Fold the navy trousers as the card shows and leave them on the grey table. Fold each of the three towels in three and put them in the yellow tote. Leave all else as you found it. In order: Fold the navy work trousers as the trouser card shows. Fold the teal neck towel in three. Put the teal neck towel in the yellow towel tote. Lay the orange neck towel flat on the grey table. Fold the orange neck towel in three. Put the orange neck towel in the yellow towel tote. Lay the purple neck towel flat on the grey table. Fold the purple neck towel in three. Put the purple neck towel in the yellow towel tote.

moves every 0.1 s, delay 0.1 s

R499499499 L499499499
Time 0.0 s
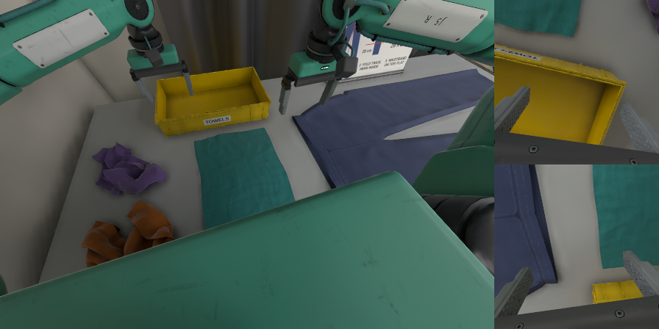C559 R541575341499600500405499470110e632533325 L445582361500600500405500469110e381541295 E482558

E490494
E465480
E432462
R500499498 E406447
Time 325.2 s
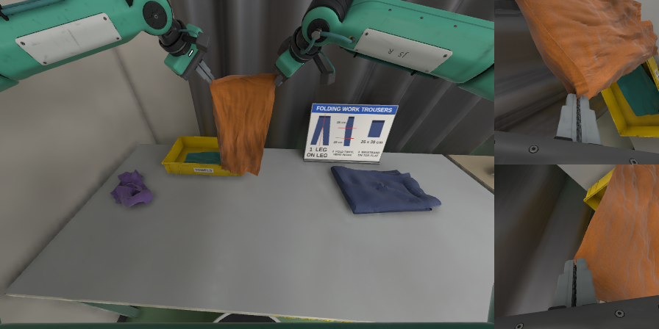C542 R529539389478571567431538438002e620520308 L475538389533574558442565451002e384520304 E500542

hold
hold
hold
hold
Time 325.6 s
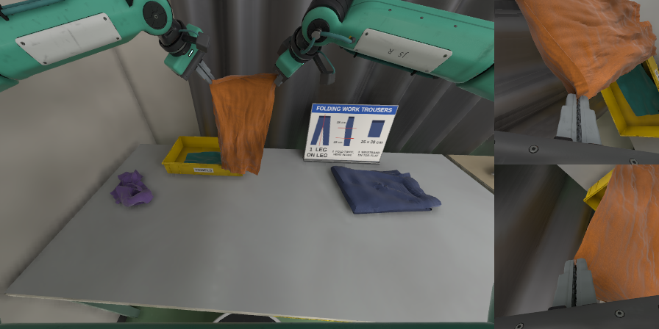C542 R529539389478571567431538438002e620520308 L475538389533574558442565451002e384520304 E500542

hold
hold
hold
hold
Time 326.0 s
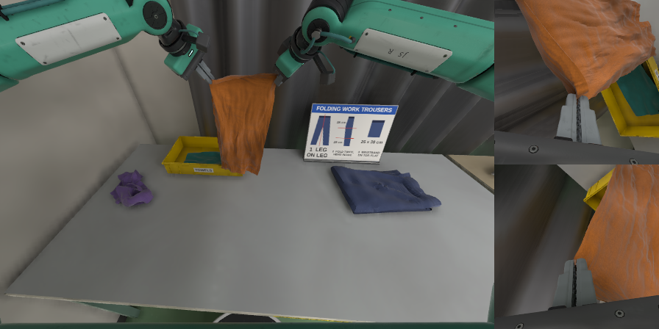C542 R529539389478571567431538438002e620520308 L475538389533574558442565451002e384520304 E500542

hold
hold
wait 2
R500502499 L500501499
R500504499 L500504499
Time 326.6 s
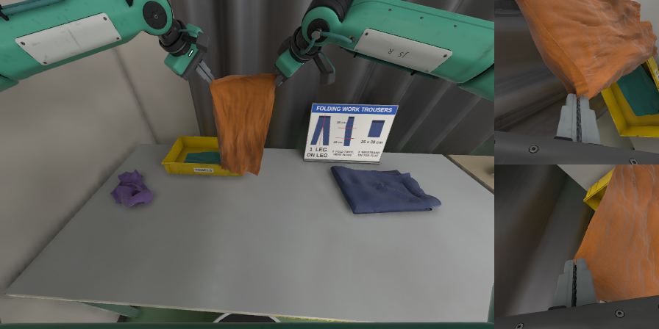C542 R529539389478571567431538438002e620520308 L475538389533574558442565451002e384520304 E500542

R501507498 L500507498
R501509497 L500509498
R501512497 L500511498
R500515497 L500514497
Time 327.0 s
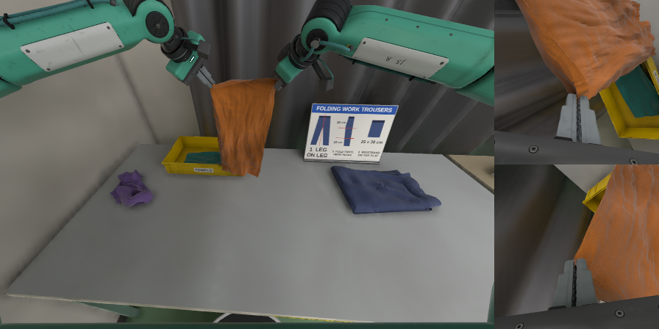C542 R529543389478571567431538438002e621522308 L475542389533574558442565451002e383522304 E500542

R500518495 L500518496
R500521493 L499521495e496507500
R501523492 L499523494e496507500
R501524491 L500524492e495509500
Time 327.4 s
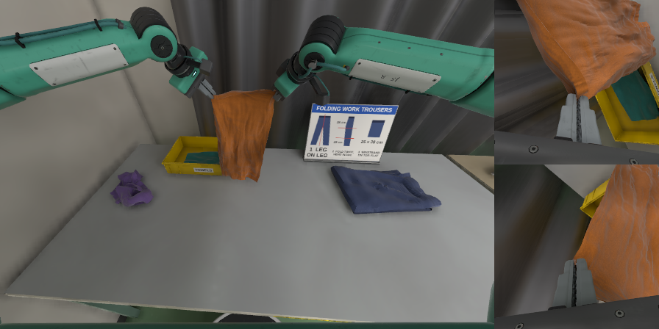C542 R529552387478571567431538438002e623526308 L475551387533574558442565451002e381524304 E500542

R501524489498499501500 L500525491499500500500e496509501
R500525487497499500500 L500524489497500501500
R500523484496500500500 L500523486496500501500
R500522481495500500500 L500523482496500502500
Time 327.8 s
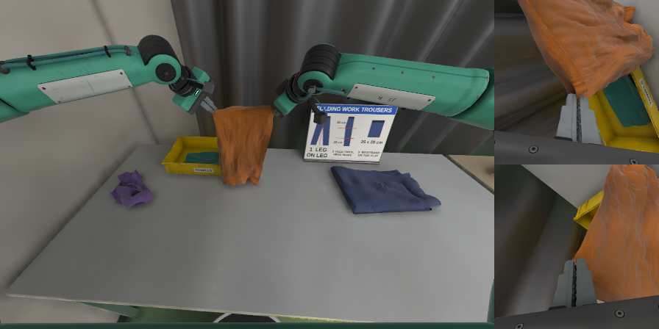C542 R529564382477573564432535436002e626530308 L475563383533576556442563448002e378528303 E500542

R500521477495500500500 L499522479496501502500
R500520475495500499500e504503498 L499520476496501502500
R500519473495500499500e505502497 L499519474495500501500
R500519471495500500500e505504497 L499519472495500501500
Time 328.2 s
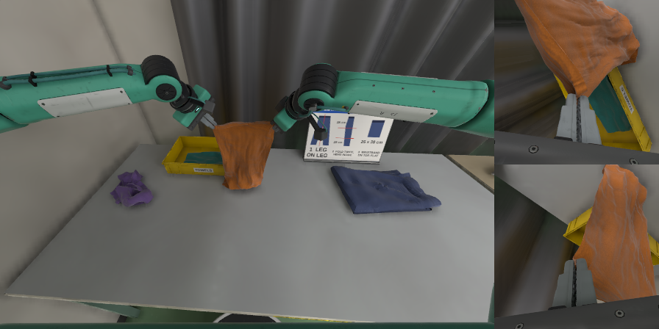C542 R529573372478578559432531434002e628531307 L475572373531580550440558445002e376531302 E500542

R500519470495499500500 L499519471496501502500
R500518470495499500500 L500519470496501502500e495502496
R500518470495500500500 L500519470495500502500e496501497
R500519470495500499500 L499519470495500502500e496503498
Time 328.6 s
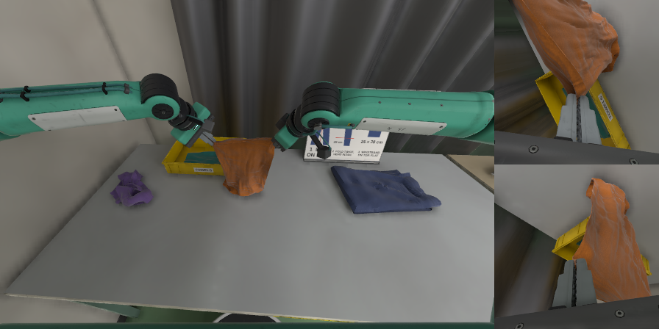C542 R529581359477582553432526431002e630533306 L475580361530584545438553442002e373532300 E500542

R499519471495500499500 L499519471495500501500e496505498
R499519472495500500500 L499519473495501501500
R499519473495499500500 L499520474495501502500
R500520474495499500500 L500520475496500502500
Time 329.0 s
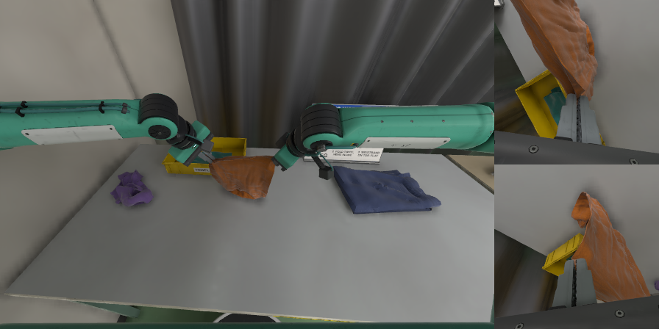C542 R528590348478585547433521429002e631536306 L475589350529588539437548439002e371534299 E500542

R500520475495500500500 L500520476496500502500
R500520475494500500500 L499521475495501502500
R499520475494500499500 L499521475495501501500e500506501
R499521475495499499500 L499520476495500501500e499505501
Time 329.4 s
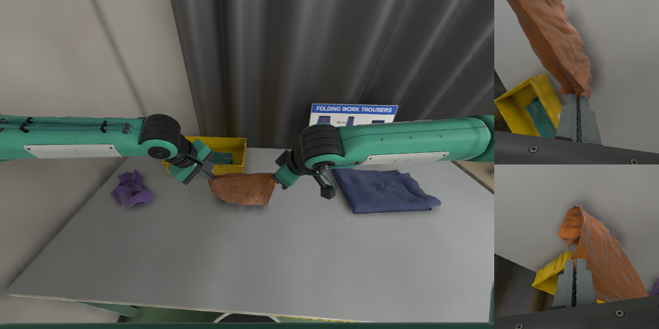C542 R528599337478589540433516428002e631540307 L474599339527591533436542436002e370537299 E500542

R499520475495499500500 L499519477495500502500e500506503
R500520475495500500500 L499521476495500502500e500506503
R500520476495500500500 L500521476495501502500
R499520476495500500500 L499520476496501502500
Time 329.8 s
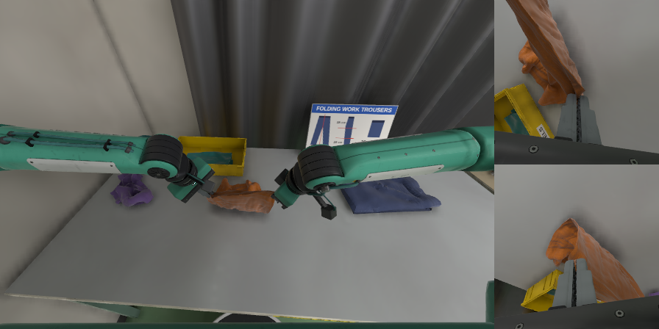C542 R528608327478592533433511426002e631544308 L474608330525593526434536434002e371539300 E500542

R499520476494500500500 L499520477496500502500
R499520476494499500500e496509504 L499520477495500501500
R500519477495499500500 L499519478495500501500
R500518479496500500500 L499518478496501501500
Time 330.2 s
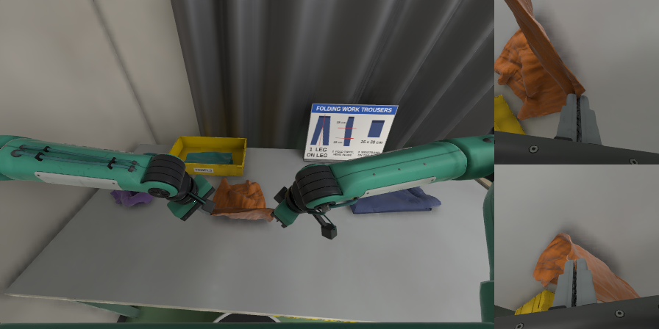C542 R527617317478594526434505425002e630548310 L474617320523595520434531432002e371544302 E500542

R500516480496500500500 L500516481496501502500
R499514482496500500500 L500515483496500502500
R499512486497500500500 L500512486497500501500
R500510488497500499500 L499510488498500501500
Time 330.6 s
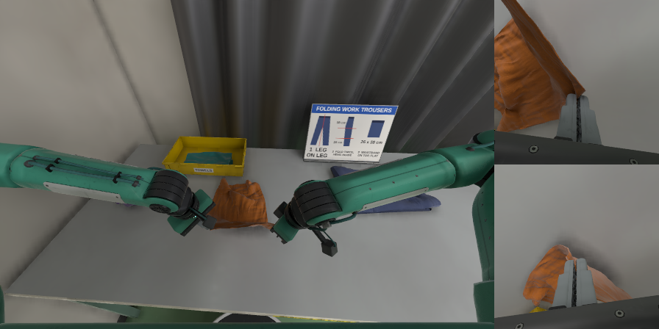C542 R527625310478595520434501425002e628553311 L474624313522597514433525431002e372548304 E500542

R500508489 L499508490498500501500
R500506491498500500500 L500506491
R500504494 L500504493499500500500e501500501
R500503496 L500503495
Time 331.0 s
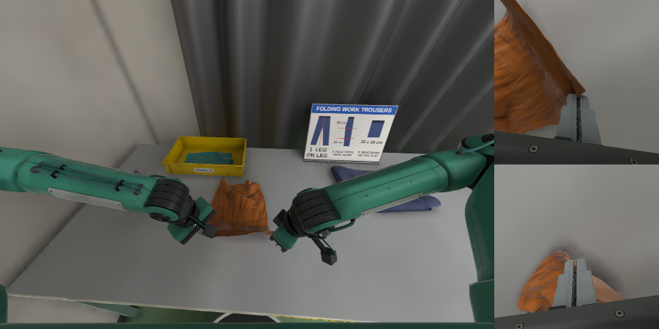C542 R527627307479596518434499425002e628556312 L474627310521597513432524430002e373549304 E500542

R500501497
hold
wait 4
L501499500
R500500499
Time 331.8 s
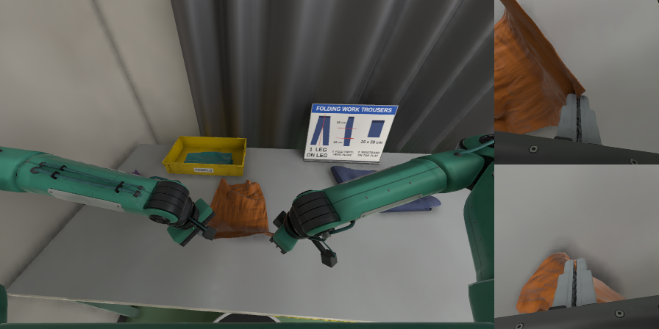C542 R527628306479596518434499425002e628556312 L474627310521597512433524430002e373549305 E500542

hold
hold
R500499499
hold
B496500500
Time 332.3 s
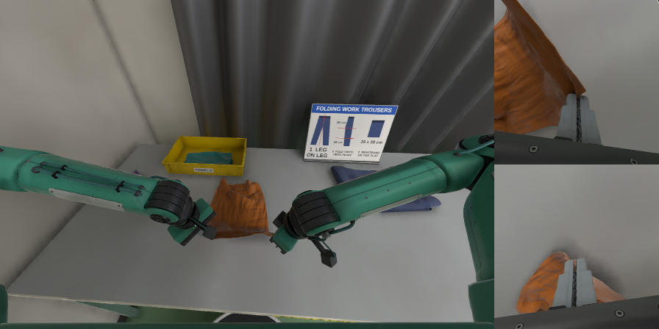C542 R527628306479596518434499425002e627556312 L474627310521597512433524430002e373549305 E500542

B484500500
L500499497 B469500500
B456500500
B448500500
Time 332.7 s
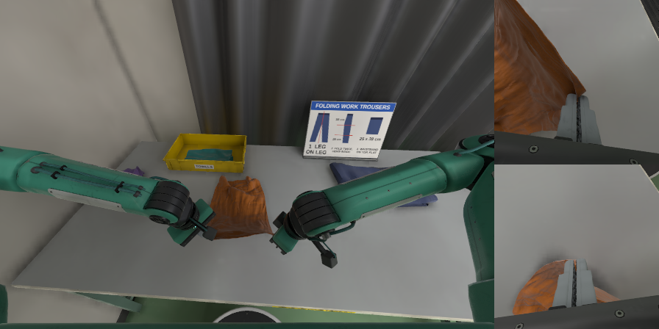C542 R527628305478596517434499425002e627556311 L474627308521597512433524430002e373549303 E500542

B446500500
B453500500
B463500500
R500501504499500500500 B478500500
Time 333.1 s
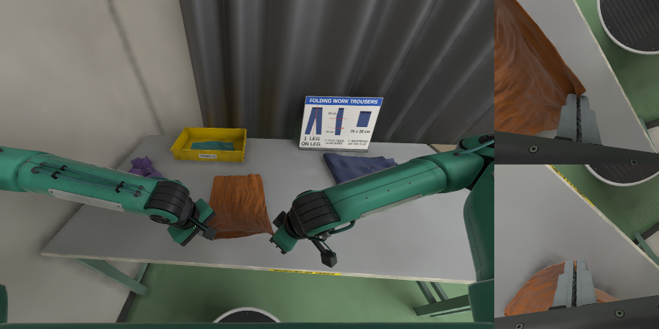C542 R527628307479596518434499425002e627556314 L474627310521597513433524430002e373549306 E500542

hold
hold
hold
hold
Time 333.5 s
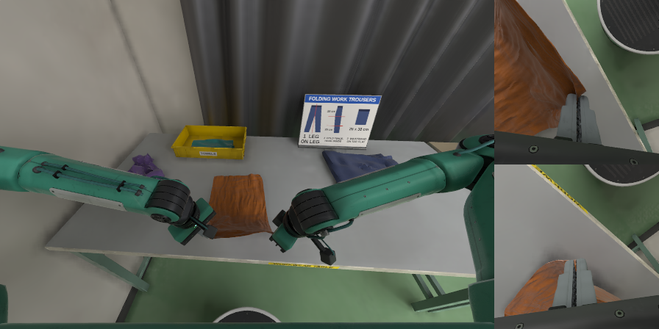C542 R527628307479596517434498425002e627556311 L474627309521597512433523430002e373549304 E500542

hold
hold
hold
hold
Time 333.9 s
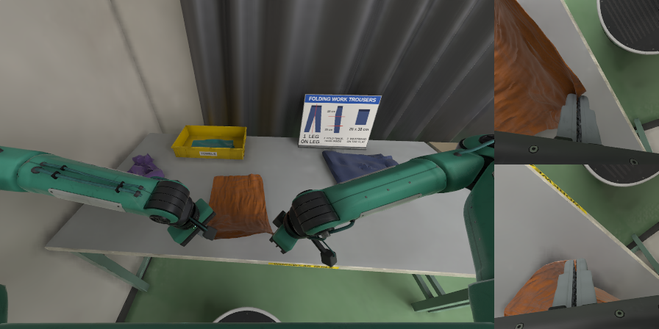C542 R527628307479596517434499425002e627556313 L474627310521597513433524430002e373549305 E500542

hold
hold
hold
R499499500 L499499500
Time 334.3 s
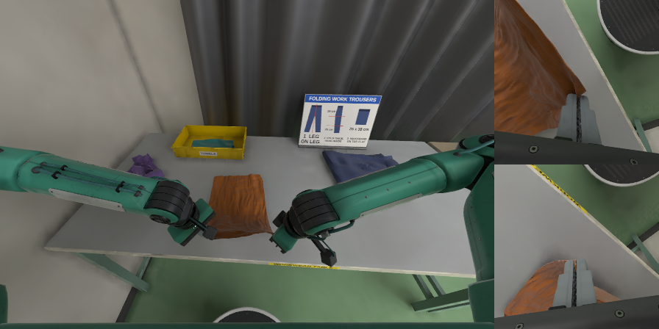C542 R527628307479596517434499425002e627556312 L474627310521597512432524430002e373549305 E500542

R499499502 L499499501500499501500
R498498503500500499500 L498499502499498501500
R497498504499499499500 L497500503499498501500
R496498505499499499500 L495500504499498501500
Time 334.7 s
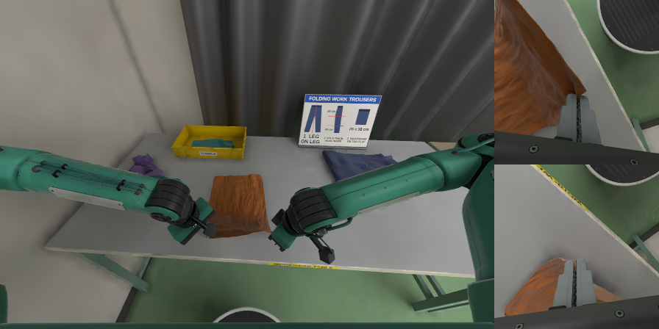C542 R526627308479596517434499425002e626555313 L473627311520597512434522429002e373549304 E500542

R495498507499499498500 L494500505499497501500
R495498509499499498500 L494499507498496502500
R494498511499499498500 L493499509498495502500
R494497512498499497500 L493500510498495502500
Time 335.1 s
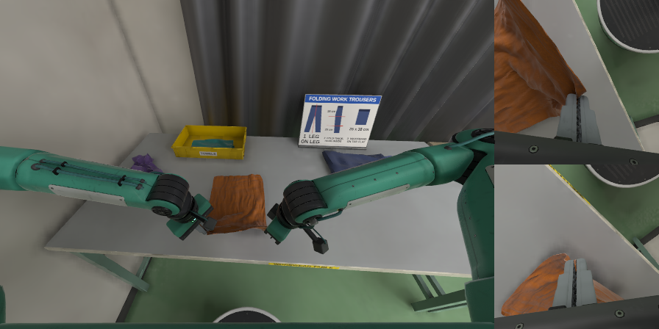C542 R523627312482597515435499424002e623554316 L470627314517598511437519424002e372548303 E500542

R493497513498499497500 L493500511498495502500
R493498514498499497500 L493500511498494503500
R494499514498499498500 L493500511498494503500
R495499514499498498500 L494501511498494502500
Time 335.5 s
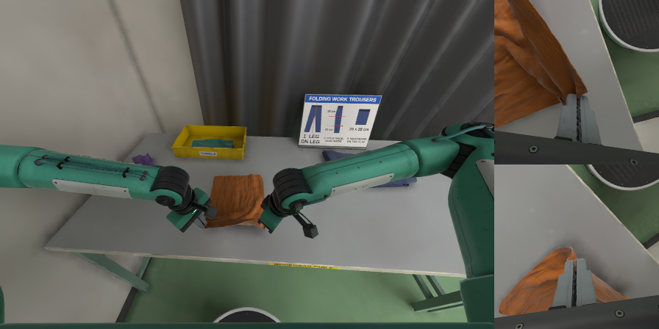C542 R521626319486598511436499423002e618552318 L467628319513599509443515419002e372548303 E500542

R495499514499498497500 L495501512498494502500
R495499514498499497500 L495501512498494503500e504496504
R496499514498499497500 L496501512497494503500
R498499514498499497500 L498501512497494502500
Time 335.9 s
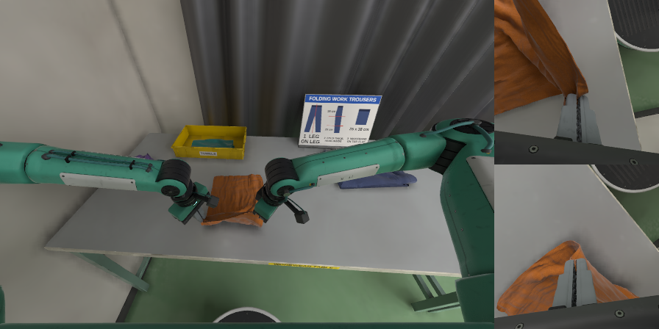C542 R518626325490599508438500421002e614551321 L465628325509599506451510414002e373547304 E500542

R498500514499498497500 L499501512498494502500
R498502514499498498500 L499502513499493502500
R499504515498498498500e491499504 L499504513499492502500
R499506515498498498500e492501504 L500506513499491502500
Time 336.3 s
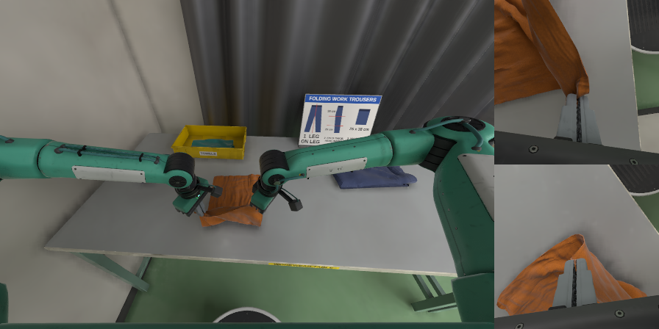C542 R517627332494600505440500420002e611551322 L464630331506600504459506409002e375548306 E500542

R499508515499498498500 L500508514499491502500
R499510514499499498500 L500509514499492502500
R499511514499499498500 L500510514499492502500
R499513514499498498500 L500511513499492502500
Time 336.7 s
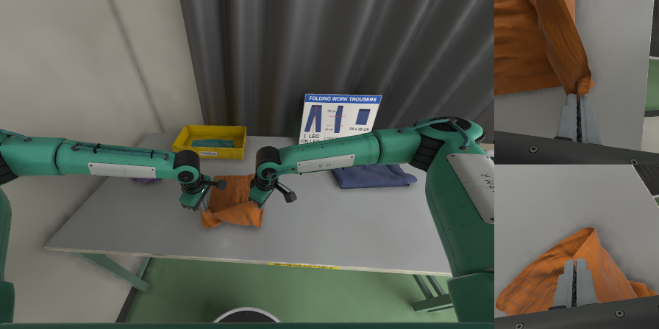C542 R517631339497600503442500418002e607553324 L464634337503600502471503404002e379550309 E500542

R500513514499498498500 L500511513499492502500e511504509
R500513514498498498500 L499511513499491501500e511504508
R500513513499498498500 L499512513499492501500
R500514513 L500513512499493501500
